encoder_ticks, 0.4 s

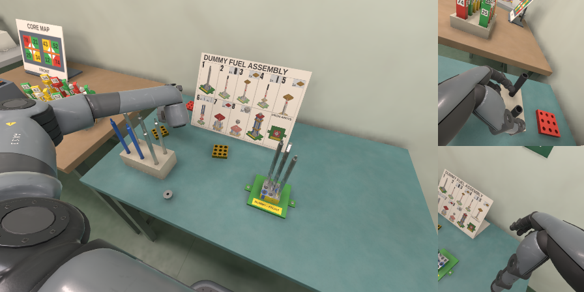R joints 7 126 22 112 132 -60 29, 503 -258 430, -5 26 -97, 99 17 0, 96, tips 17 -13 122, 29 106 123, 6 107 125, -18 107 121. L joints 50 74 -63 88 -154 69 -9, 665 458 68, 83 7 -56, 21 -96 19, 37, tips 17 -10 124, 27 -83 125, 6 -44 75, -13 -40 67. Torso joints 569. Base. Head 22 47. Camera 124 30 563, 63 26 -74, 38 -93 0
2130,3477,2298,3318,3545,1360,2376,96,17,-13,122,29,106,123,6,107,125,-18,107,121,2620,2891,1335,3050,300,2831,1951,37,17,-10,124,27,-83,125,6,-44,75,-13,-40,67,569,0,0,2048,2300,2588

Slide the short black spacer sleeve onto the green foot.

2124,3483,2302,3316,3549,1364,2374,96,17,-13,122,29,106,124,6,107,125,-18,107,121,2632,2837,1303,2974,282,2798,1961,18,17,-22,124,26,-67,125,6,-44,75,-13,-40,67,569,0,0,2048,2299,2588
